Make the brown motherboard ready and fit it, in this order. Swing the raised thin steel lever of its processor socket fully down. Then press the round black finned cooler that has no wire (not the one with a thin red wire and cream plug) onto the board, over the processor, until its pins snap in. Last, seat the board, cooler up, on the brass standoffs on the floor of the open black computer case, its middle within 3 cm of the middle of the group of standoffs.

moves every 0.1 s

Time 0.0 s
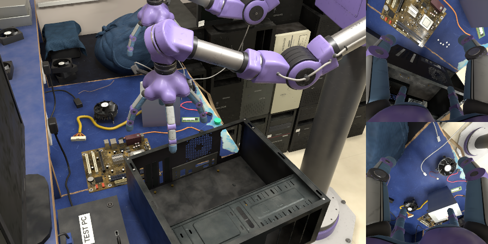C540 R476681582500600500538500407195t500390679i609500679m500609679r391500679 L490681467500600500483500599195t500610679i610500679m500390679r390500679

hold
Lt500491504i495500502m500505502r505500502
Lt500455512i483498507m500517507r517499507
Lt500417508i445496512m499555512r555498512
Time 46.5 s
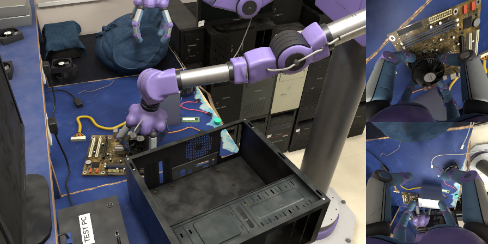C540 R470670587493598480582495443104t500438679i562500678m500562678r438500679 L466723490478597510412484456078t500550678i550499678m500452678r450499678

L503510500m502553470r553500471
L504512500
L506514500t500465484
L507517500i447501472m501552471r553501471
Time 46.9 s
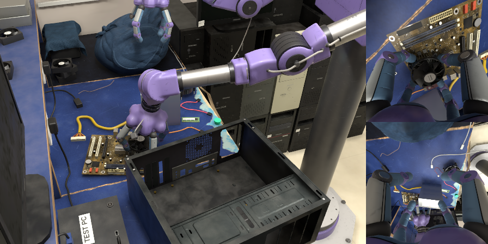C540 R470670587493598480582495443104t500438679i562500678m500562678r438500679 L466724490477597510412483456078t500550677i549499677m499452678r450499678

L507520500
L508522500
R499501500
hold
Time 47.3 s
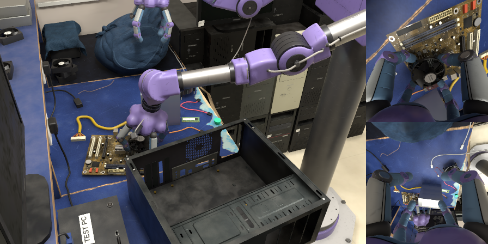C540 R470670587493598480582495443104t500438679i562500678m500562678r438500679 L466724490477597509412483456078t500550677i549499677m499452678r450500678

hold
L504510500t500465484i450501474m502550473r552500472
L501499499t500466485i451501475m502549474r551500473
L499488496t500467485m501548474r550500474
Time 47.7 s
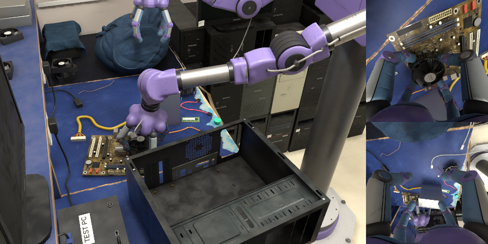C540 R470670587493598480582495443104t500438679i562500678m500562678r438500679 L466724490478597509411485456078t500550677i550499677m499452678r450499678

L498477492t500467486i452501476m501548475
L495469489m501548475r549501475
L497471489t500468486m501547475r548501475
L499480493i452501476
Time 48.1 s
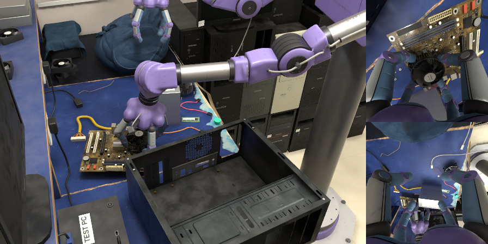C540 R470670587493598480582495443104t500438679i562500678m500562678r438500679 L466714486479597510412485456078t500550677i550499678m499452678r450499678

hold
L499497500
hold
hold
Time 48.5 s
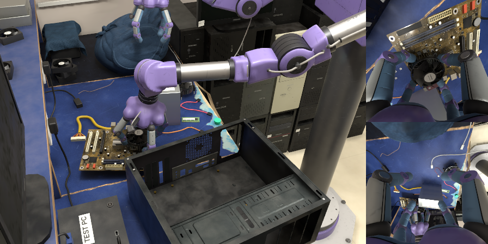C540 R470670587493598480582495443104t500438679i562500678m500562678r438500679 L466713486479597510412485456079t500550677i550499678m499452678r450499678

hold
L500482499500497502500
L500465498500495503500
L501452498500493503500
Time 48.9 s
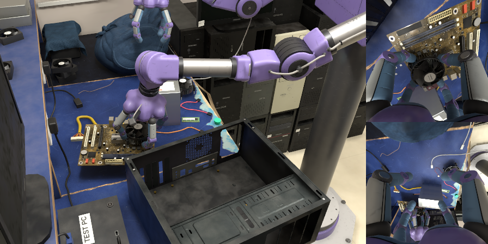C540 R470670587493598480582494443104t500438679i562500678m500562678r438500679 L466704485476597509414484452079t500550677i550499678m499452678r450499678

L502448498500492502500
L502445498500492502500
L504446497499492502500
L511455492499493502500m501547476r548501476
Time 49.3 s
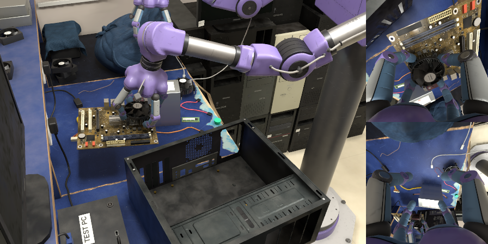C540 R470670587493598480582494443104t500438679i562500678m500562678r438500679 L467682484473596505421481442078t500550677i550499678m499452678r450500678

L519466486500494501500
L530480478500494500500
L538490472500494500500
L543496469500495500500
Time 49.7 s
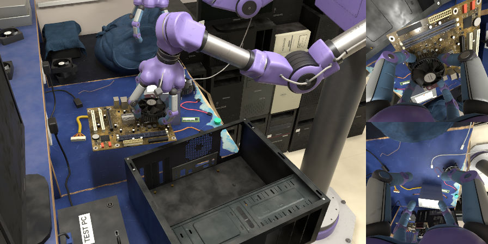C540 R470670587493598480582494443104t500438679i562500678m500562678r438500679 L480675474473596503427481435079t500550677i550499678m499452678r450499678

L544497468500495500500
L544498468500495499500
L544498468500495499500
L544498468500495499500
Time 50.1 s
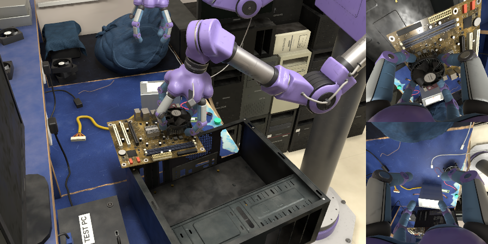C540 R470670587493598480582494443104t500438679i562500678m500562678r438500679 L499675460473596501432481430079t500550677i550499678m499452678r450500678

L545498468500495499500
L545498468500495499500
L544499468500495500500
L542502470500496500500
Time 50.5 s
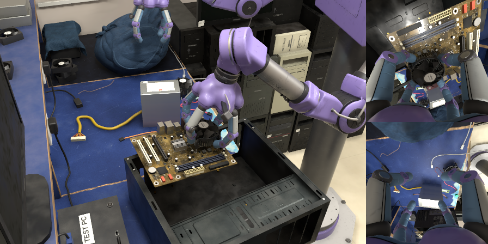C540 R470670587493598480582494443104t500438679i562500678m500562678r438500679 L517675447473596499437482425078t500550677i550499678m499452678r450500678

L539507473500496499500
L529519482500497498500
R500500500 L518532491
L509544499501499498500
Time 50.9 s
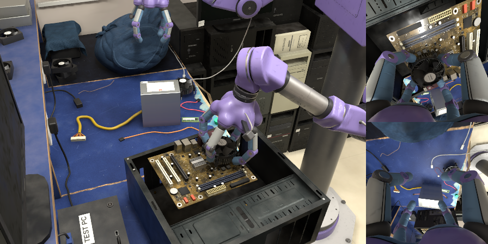C540 R470670587493598480582494443104t500438679i562500678m500562678r438500679 L528686440476597498439484423078t500550677i550499678m499452678r450500678

L505549503
L503547506500500499500
L502542506500500499500
L502533505
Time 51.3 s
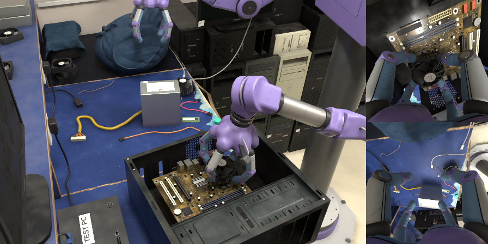C540 R470670587493598480582495443104t500438679i562500678m500562678r438500679 L529706442480598499439487422078t500550677i550499678m499452678r450500678

L501524505499500500500
L501512502
L500502501
hold
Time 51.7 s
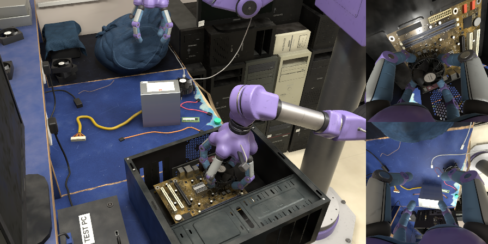C540 R470670587493598480582495443104t500438679i562500678m500562678r438500679 L530711443480598499439487422078t500550677i550499678m499452678r450500678

hold
Lt500469487i453502476r547500476
hold
L499502502
L497510505
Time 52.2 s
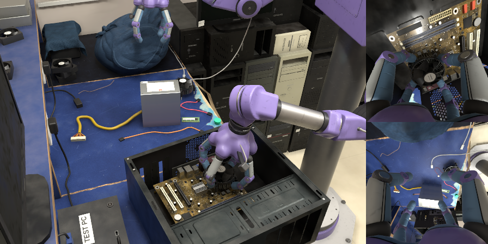C540 R470670587493598480582495443104t500438679i562500678m500562678r438500679 L529713444480598499439487422079t500550677i550499678m499452678r450499678

L497514507
L497513507500501501500
L498510505
L499508503499500501500
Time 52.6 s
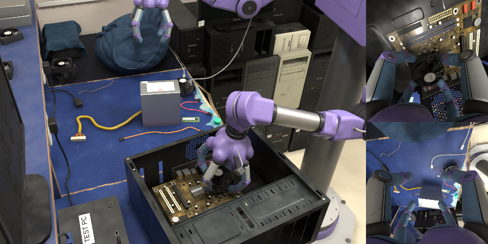C540 R470670587493598480582495443104t500438679i562500678m500562678r438500679 L528719446480598499438487423079t500550677i550499678m499452678r450499678

L499507501
L499506501
L500504501
hold
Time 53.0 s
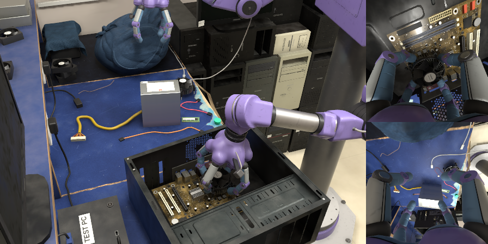C540 R470670587493598480582495443104t500438679i562500678m500562678r438500679 L528721447480598499438486422079t500550678i550499678m499452678r450500678

R500500500
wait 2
L500500500
L500501500500500500500t500476491i463501484m500536484r537500485
Lt500492498i486501497m500513497r514500497
Lt500501500i501500500m500499500r499500500
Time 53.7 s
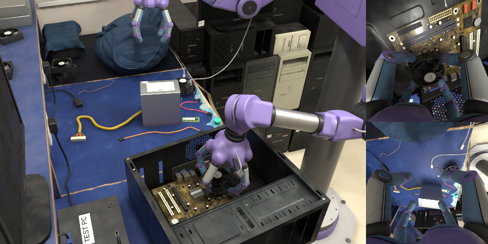C540 R470670587493598480582495443104t500438679i562500678m500562678r438500679 L528721447480598499438487422080t500551678i551499678m499451679r449500679

L500501500t500503500i502500500m500497500r497500500
Lt500503500i503500500m500497500r497500500
hold
hold
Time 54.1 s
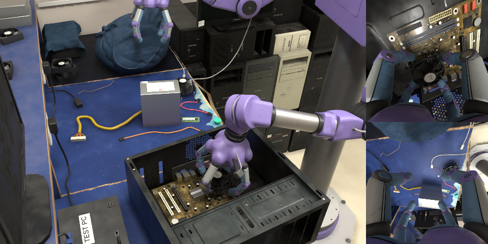C540 R470670587493598480582495443104t500438679i562500678m500562678r438500679 L528721447480598499438486422087t500555678i554499678m499448679r446500679

Lt500499500i501500500m500498500r498500500
Lt500502500i503500500m500495500r497500500
L500498500m501495500r497500500
L500494500t500503501i503501501m501496500r497500500
L501483499t500502501
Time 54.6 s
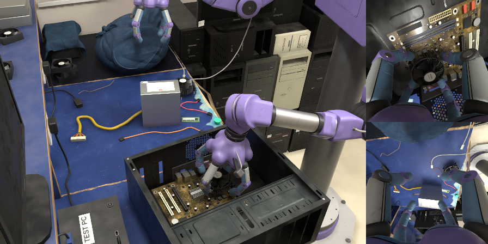C540 R470670587493598480582495443104t500438679i562500678m500562678r438500679 L528720447480598499438486422094t500557678i557499678m500443679r443500679

L501471497
L500462493i501500500m500499500
L498457490499500501500
L497454488
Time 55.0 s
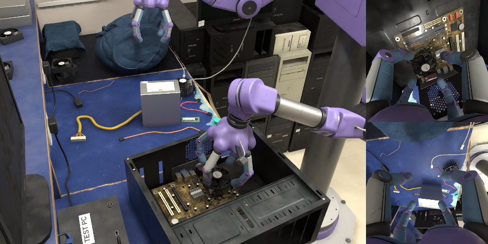C540 R470670587493598480582495443104t500438679i562500678m500562678r438500679 L527705444479598498439485423096t500558679i558500679m500442679r442500679

L496454487499500501500
L494453488499500501500
L494454490499500501500
L494457491
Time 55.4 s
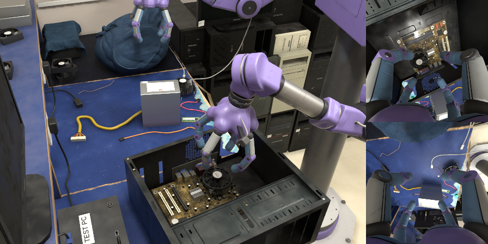C540 R470670587493598480582495443104t500438679i562500678m500562678r438500679 L525685439477597497439483423096t500558679i558500679m500442679r442500679

L494462492500500501500
L495470494500500501500
L497478495500500501500
L498488497
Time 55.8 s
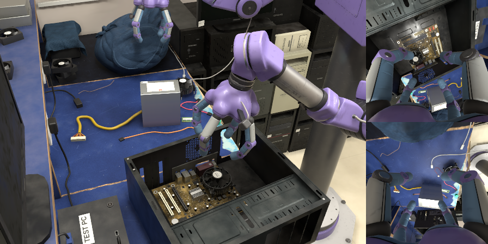C540 R470670587493598480582495443104t500438679i562500678m500562678r438500679 L523671436475597496439481423096t500558679i558500679m500442679r442500679

hold
hold
hold
hold
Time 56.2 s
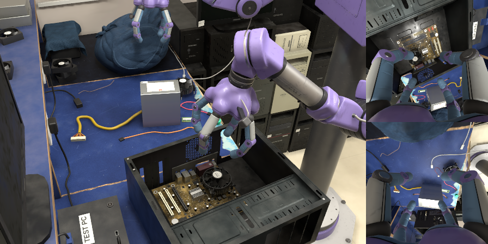C540 R470670587493598480582495443104t500438679i562500678m500562678r438500679 L523670436475597497439482423096t500558679i558500679m500442679r442500679

hold
hold
hold
hold
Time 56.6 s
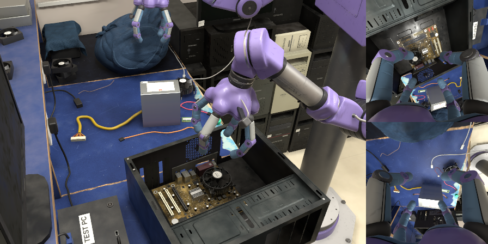C540 R470670587493598480582495443104t500438679i562500678m500562678r438500679 L523670436475597497439482423096t500558679i558500679m500442679r442500679

done
